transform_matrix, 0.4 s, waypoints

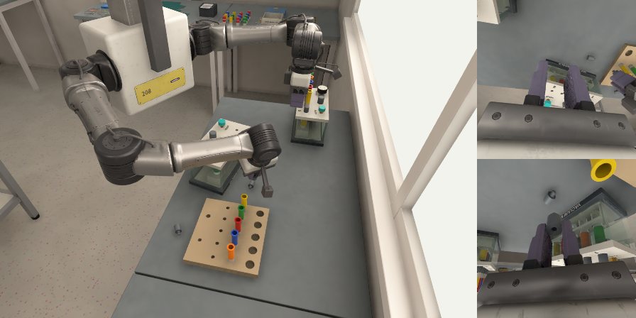R 540 -26 128, -33 21 -92, -41 -91 -6, 17. L 520 200 259, 0 0 -100, 48 -88 0, 26. Base. Camera 927 -518 739, -50 55 -67, 74 68 1
right matrix: 0.850 -0.413 -0.325 0.540 -0.360 -0.908 0.213 -0.026 -0.384 -0.064 -0.921 0.128; gripper: 0.017
left matrix: 0.877 0.481 -0.003 0.520 0.481 -0.877 -0.001 0.200 -0.003 -0.001 -1.000 0.259; gripper: 0.026
base: 0.000 0.000 0.000

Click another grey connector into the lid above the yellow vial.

right matrix: 0.968 -0.211 -0.134 0.423 -0.201 -0.976 0.085 0.048 -0.148 -0.055 -0.987 0.165; gripper: 0.000
left matrix: 0.877 0.481 -0.003 0.520 0.481 -0.877 0.000 0.200 -0.002 -0.001 -1.000 0.259
